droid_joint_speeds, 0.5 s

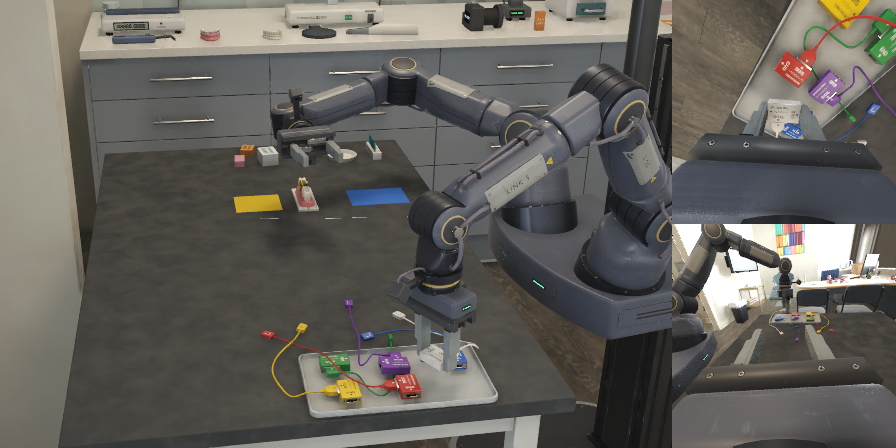R joints 53 63 67 74 14 75 -98, 540 -179 1000, 0 100 -2, 100 0 0, 60. L joints 9 38 -7 73 -16 68 12, 541 355 872, -4 -1 -100, 34 -94 0, 45. Torso joints 439. Camera 1091 1427 1616, -31 -86 -41, -94 34 1

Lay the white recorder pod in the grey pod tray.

[0.00, 0.00, 0.00, 0.00, 0.00, 0.00, 0.00, 0.46, 0.03, 0.07, -0.01, 0.04, 0.00, -0.12, 0.00, 0.69, 0.000]
